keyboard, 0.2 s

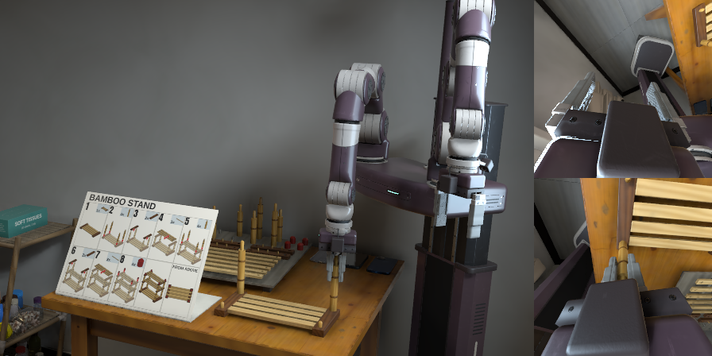R 206 578 1648, 0 100 0, -99 0 11, 19. L 433 363 1394, 0 100 -1, -45 1 89, 94. Base. Camera 695, 1 19 98, 100 -5 0

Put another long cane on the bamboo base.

R> z21
